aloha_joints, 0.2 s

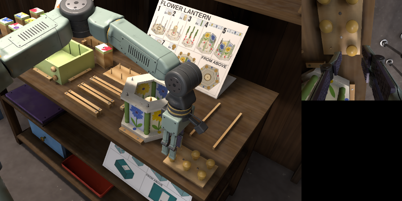R joints 20 103 98 100 79 80 -5, 408 -483 73, 0 -1 -100, -92 40 0, 38. Torso joints 618. Camera -140 -526 701, 75 17 -64, 25 -97 4
[0.343, 1.795, 1.706, 1.749, 1.371, 1.395, -0.079, 0.32, 0.618]

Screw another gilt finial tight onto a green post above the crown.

[0.351, 1.771, 1.734, 1.748, 1.399, 1.371, -0.084, 0.32, 0.618]
